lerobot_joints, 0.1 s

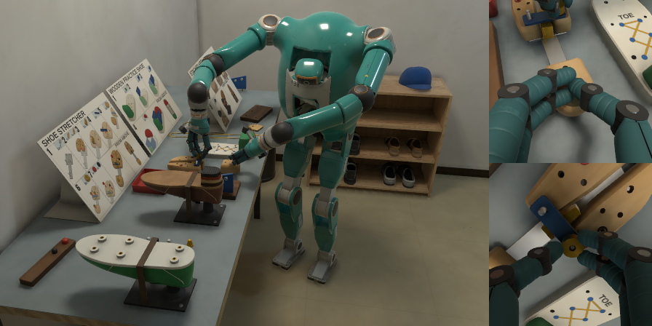R joints 71 34 -51 57 66 -91 134, 587 -205 56, 1 -1 -100, -22 -98 1, 13, tips 0 -16 145, 12 15 146, -12 14 146. L joints 72 26 -69 54 -55 49 -162, 560 -70 61, 2 -79 -61, -100 -2 0, 0, tips 0 6 145, 12 -3 146, -12 -3 146. Torso joints 487. Base. Camera 1766 739 834, -74 -47 -48, -53 85 0
{"right_j1.pos": 70.5, "right_j2.pos": 34.3, "right_j3.pos": -50.5, "right_j4.pos": 57.4, "right_j5.pos": 65.6, "right_j6.pos": -90.9, "right_j7.pos": 134.0, "right_grip.pos": 10, "right_thumb_x.pos": 0.0, "right_thumb_y.pos": -15.7, "right_thumb_z.pos": 144.8, "right_index_x.pos": 11.5, "right_index_y.pos": 15.0, "right_index_z.pos": 146.2, "right_middle_x.pos": -11.5, "right_middle_y.pos": 14.1, "right_middle_z.pos": 146.1, "left_j1.pos": 72.5, "left_j2.pos": 25.7, "left_j3.pos": -69.4, "left_j4.pos": 53.5, "left_j5.pos": -55.4, "left_j6.pos": 48.8, "left_j7.pos": -162.2, "left_grip.pos": 0, "left_thumb_x.pos": 0.0, "left_thumb_y.pos": 6.1, "left_thumb_z.pos": 144.7, "left_index_x.pos": 11.5, "left_index_y.pos": -2.9, "left_index_z.pos": 146.0, "left_middle_x.pos": -11.5, "left_middle_y.pos": -3.4, "left_middle_z.pos": 145.6, "t1.pos": 487.2, "forward.pos": 0.0, "left.pos": 0.0, "turn_left.pos": 0.0}

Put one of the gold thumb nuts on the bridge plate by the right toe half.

{"right_j1.pos": 70.4, "right_j2.pos": 32.2, "right_j3.pos": -47.4, "right_j4.pos": 54.6, "right_j5.pos": 62.7, "right_j6.pos": -92.8, "right_j7.pos": 158.0, "right_grip.pos": 0, "right_thumb_x.pos": 0.0, "right_thumb_y.pos": -10.8, "right_thumb_z.pos": 143.1, "right_index_x.pos": 11.5, "right_index_y.pos": 10.9, "right_index_z.pos": 144.8, "right_middle_x.pos": -11.5, "right_middle_y.pos": 11.9, "right_middle_z.pos": 145.4, "left_j1.pos": 72.4, "left_j2.pos": 25.4, "left_j3.pos": -69.5, "left_j4.pos": 53.1, "left_j5.pos": -55.6, "left_j6.pos": 48.7, "left_j7.pos": -162.3, "left_grip.pos": 0, "left_thumb_x.pos": 0.0, "left_thumb_y.pos": 3.9, "left_thumb_z.pos": 143.5, "left_index_x.pos": 11.5, "left_index_y.pos": -0.1, "left_index_z.pos": 145.1, "left_middle_x.pos": -11.5, "left_middle_y.pos": -1.4, "left_middle_z.pos": 145.5, "t1.pos": 486.9, "forward.pos": -0.1, "left.pos": -0.2, "turn_left.pos": 0.0}
